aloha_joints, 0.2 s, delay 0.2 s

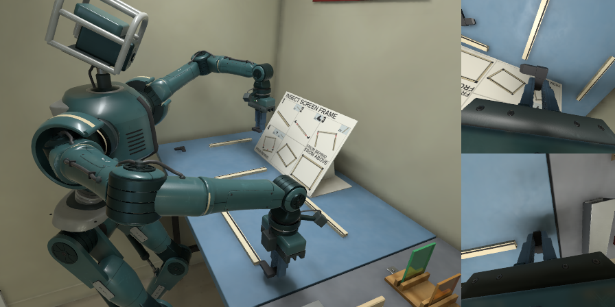R joints 102 41 -115 80 -78 75 5, 539 -270 890, -1 -1 -100, 50 -86 0, 15. L joints 125 55 -119 96 108 -88 75, 472 316 1024, 1 0 -100, -64 76 0, 15. Torso joints 357. Base. Camera 481 -791 1436, -10 89 -44, 99 12 1
[2.174, 0.962, -2.076, 1.668, 1.891, -1.541, 1.316, 0.14, 1.776, 0.720, -2.009, 1.396, -1.364, 1.315, 0.087, 0.14, 0.357, 0.000, 0.000, 0.000]

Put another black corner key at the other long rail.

[2.092, 0.903, -2.053, 1.932, 1.845, -1.397, 1.578, 0.00, 1.774, 0.721, -2.010, 1.397, -1.365, 1.313, 0.088, 0.00, 0.357, 0.000, 0.000, 0.000]
